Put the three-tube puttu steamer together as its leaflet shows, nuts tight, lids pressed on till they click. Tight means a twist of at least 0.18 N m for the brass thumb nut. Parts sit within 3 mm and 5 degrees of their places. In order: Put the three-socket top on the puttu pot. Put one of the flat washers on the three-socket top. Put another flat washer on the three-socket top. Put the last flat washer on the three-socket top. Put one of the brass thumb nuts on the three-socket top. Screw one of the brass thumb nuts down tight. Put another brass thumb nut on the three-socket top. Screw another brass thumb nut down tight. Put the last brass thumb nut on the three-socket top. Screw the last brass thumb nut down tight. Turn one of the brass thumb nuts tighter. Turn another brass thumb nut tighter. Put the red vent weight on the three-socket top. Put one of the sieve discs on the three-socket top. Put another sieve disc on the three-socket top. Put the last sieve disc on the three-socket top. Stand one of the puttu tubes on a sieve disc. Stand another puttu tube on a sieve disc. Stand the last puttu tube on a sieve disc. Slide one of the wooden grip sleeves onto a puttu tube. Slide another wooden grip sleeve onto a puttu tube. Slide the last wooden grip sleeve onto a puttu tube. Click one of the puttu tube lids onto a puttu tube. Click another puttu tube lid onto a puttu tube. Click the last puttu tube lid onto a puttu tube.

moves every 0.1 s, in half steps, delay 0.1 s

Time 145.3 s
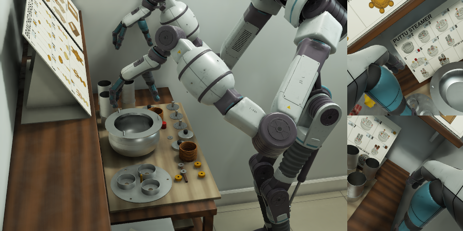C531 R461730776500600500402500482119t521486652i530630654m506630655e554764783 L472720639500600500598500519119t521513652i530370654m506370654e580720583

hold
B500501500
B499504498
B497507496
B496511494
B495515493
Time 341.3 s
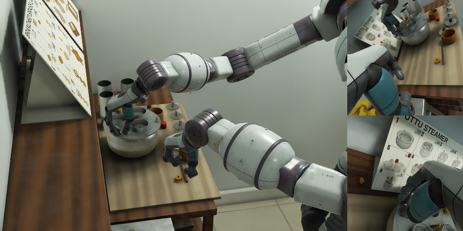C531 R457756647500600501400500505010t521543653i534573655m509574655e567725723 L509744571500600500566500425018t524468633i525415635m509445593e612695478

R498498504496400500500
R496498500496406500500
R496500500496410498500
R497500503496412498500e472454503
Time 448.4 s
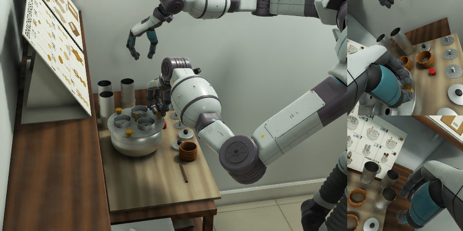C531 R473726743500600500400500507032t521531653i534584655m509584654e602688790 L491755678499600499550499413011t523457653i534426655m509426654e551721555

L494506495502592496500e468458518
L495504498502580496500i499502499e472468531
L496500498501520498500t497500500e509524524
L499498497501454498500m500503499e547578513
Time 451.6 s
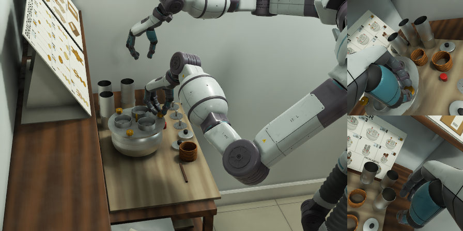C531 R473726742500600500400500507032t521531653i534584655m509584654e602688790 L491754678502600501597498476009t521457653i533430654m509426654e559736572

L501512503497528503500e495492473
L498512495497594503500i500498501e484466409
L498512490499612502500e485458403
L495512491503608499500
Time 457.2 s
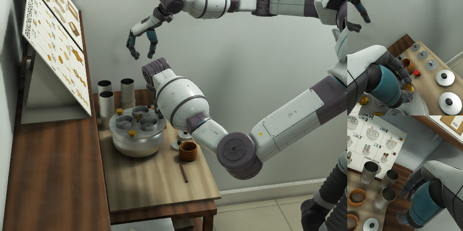C531 R473726742500600500400500507032t521531653i534584655m509584654e602688790 L492755678499600499496499400013t522459654i534423656m509427654e550722562

L502496496501422498500
L502494496500406500500i499507498
L504498500500404500500t500499500
L503500503499402502500t500501501i499502499
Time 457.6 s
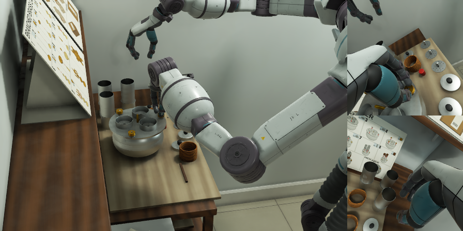C531 R473726742500600500400500507032t521531653i534584655m509584654e602688790 L492754677501600500545499411007t521455652i533430654m509427655e556729558

L502500505499396502500t500502501
L502502505499388502500i499500500
L503504503498380504500i500498501
L502508505497392503500i501497501
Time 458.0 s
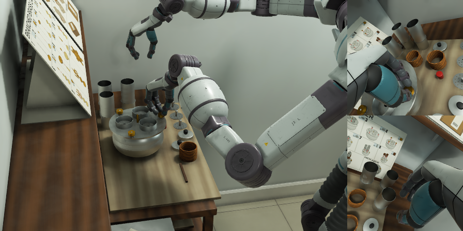C531 R473726743500600500400500507032t521531653i534584655m509584654e601688790 L492754678502600501593499464008t521457653i532430654m509427655e561739570

L502512505497472503500t501501500i501497501
L500514500497560503500
L499514493497608501500
L498514490500616500500e479454407
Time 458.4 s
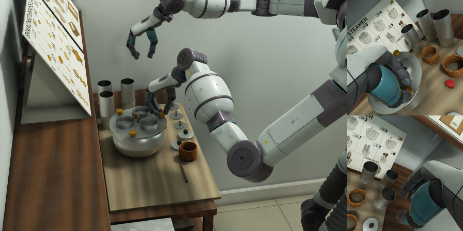C531 R473726743500600500400500507032t521531653i534584655m509584654e602688790 L492755679500600499595500467010t522458653i533427655m509426655e561738568

L494512493503610499500t499500500
L494512495503602499500
L494512495502596496500
L494508495502596496500t497500500
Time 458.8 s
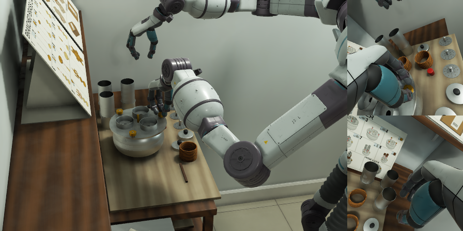C531 R473726743500600500400500507032t521531653i534584655m509584654e602688790 L492755678499600499548499412011t524457653i534426655m509426655e555727558

L492506494502596496500i500502499
L494502495503568499500t496501500m500502499
L495498496501500498500
L499496497501438498500i499504498
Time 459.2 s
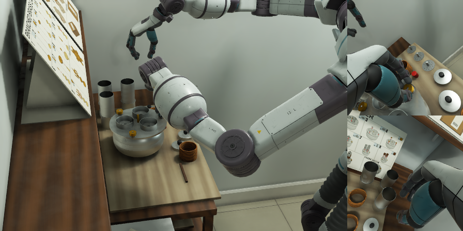C531 R473726743500600500400500507032t521531653i534584655m509584654e602688790 L492755678499600500496500400012t521458653i535424655m509427654e550722561

L502494496500410500500i498505499
L503496497499406502500t501500500m500499500
L504500502499404502500t502500500
L502502505499398502500
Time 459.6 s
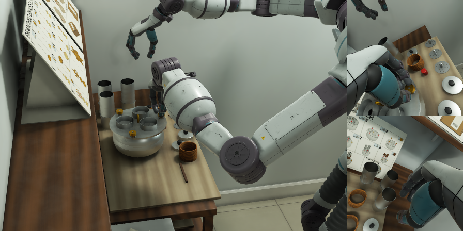C531 R473726742500600500400500507032t521531653i534584655m509584654e602688790 L492754677501600499553499415010t520458653i533427655m509427654e555728557

L502502505499392502500
L502504505499384502500
L502506505498378504500i501499500
L502508505497402503500i501498500
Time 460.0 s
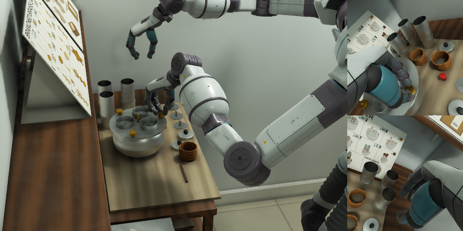C531 R473726743500600500400500507032t521531653i534584655m509584654e602688790 L492754678502600501597499476009t521458653i533430654m509426654e560738572

L503506503495448502500i501497501
hold
hold
Lt501500501
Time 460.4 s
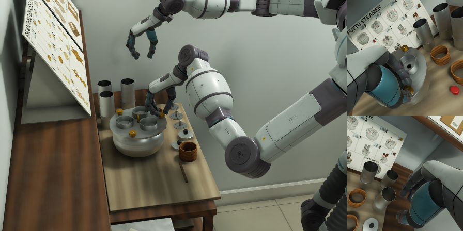C531 R473726743500600500400500507032t521531653i534584655m509584654e602688790 L492755679501600501600499509011t521458653i534427655m509426654e561740580

L500506500499512502500
L502510501500556500500
L503514497500598500500t500499500e492476397
L501514494500616500500m500501500e487462389
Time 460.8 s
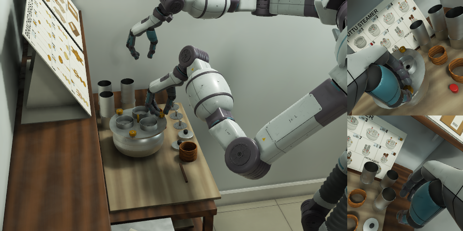C531 R473726743500600500400500507032t521531653i534584655m509584654e602688790 L493755679500600499599500485011t522457653i534427655m509426654e560737570

L499514493503616499500m500502500
L496512494503608497500
L496512494502602496500t499501500m500503500
L495512496502598496500i499502499
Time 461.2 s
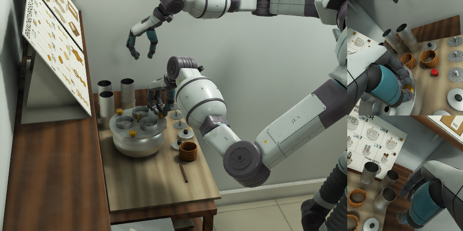C531 R473726742500600500400500507032t521531653i534584655m509584654e602688790 L493755678499600499560500420010t523456653i534425655m509425655e555727557

L495510496502596496500
L495506496502594496500t498501500i499502499m500503499
L495502496502562496500
L499500497501492498500t498502500i500503499m500504499e524544520
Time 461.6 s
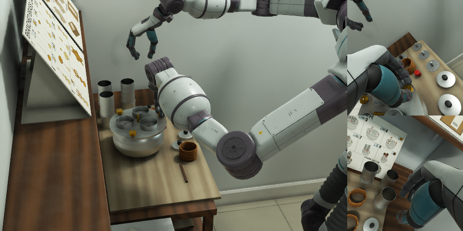C531 R473726743500600500400500507032t521531653i534584655m509584654e602688790 L492755678499600499500499400011t522457653i533426655m509426655e549720560

L502496496501432498500e557584511
L505498498500404500500t499500500
L503496497499400502500t501499500
L504498502499398502500i500500501
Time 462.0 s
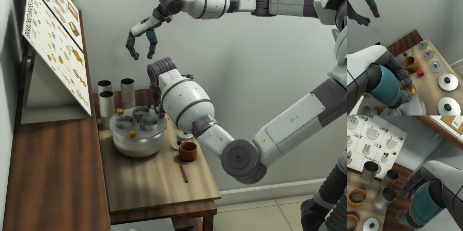C531 R473726742500600500400500507032t521531653i534584655m509584654e602688790 L492754678501600499542499409010t520458653i534428654m509428655e558733561

L505502504499392502500i500499501e536554547
L504502506499386502500
L504506506499378502500i500499500
L502508505497390503500m500502498
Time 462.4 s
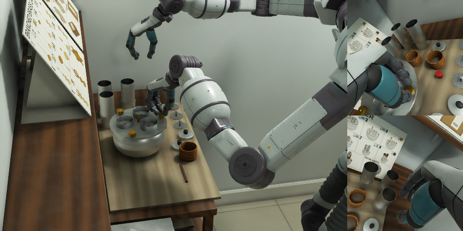C531 R472726743500600500400500507032t521531653i534584655m509584654e601688790 L493754678502600501593499463010t521458653i534427655m509427655e565743574

L503512503497470503500e506508529
L502514501497560503500t501499500e488480440
L497514492497610501500t501499500m499502499
L498512490500620500500t501499500m499501500
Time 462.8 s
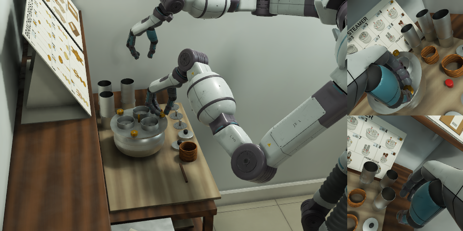C531 R473726743500600500400500507032t521531653i534584655m509584654e602688790 L493755679500600500594500467010t522458653i534426655m509427654e564741570

L497512492501614498500
L494512495503606499500t499500500i499503499
L494510495502600496500i499505499
L494506495502598496500t498499500i499505499m501499500
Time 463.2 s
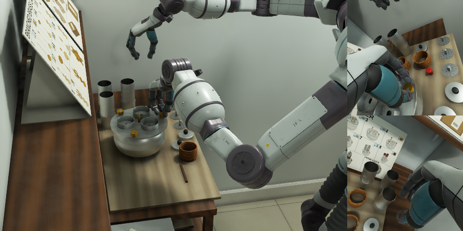C531 R473726743500600500400500507032t521531653i534584655m509584654e602688790 L493755678499600499545500411012t523458653i534424655m508428654e557731560

L494502495502598496500t498498500i499506499
L495500496501554498500m501499501e472464509
L497496497501480498500i499507498
L500494496501426498500i498507498
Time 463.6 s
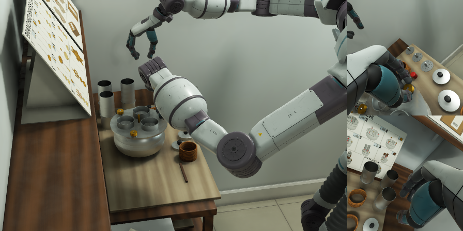C531 R473726743500600500400500507032t521531653i534584655m509584654e602688790 L492755678499600499499499400013t522458654i534424656m509427654e552725561

L502496496500406500500i498507498
L503498499499404502500
L503502503499402502500
L501500503499398502500t501500500
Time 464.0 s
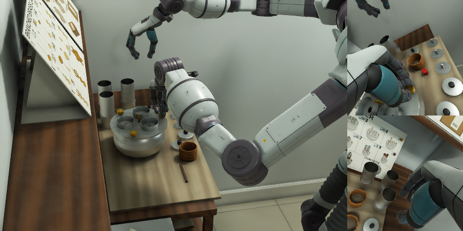C531 R473726742500600500400500507032t521531653i534584655m509584654e602688790 L493754678501600499558499418009t521457653i533429654m509426655e558732559

L503500503499390502500i500502500
L503504503498382504500i500500499
L502510505498386504500i501498500
L500512504497462503500t500501500i501496501
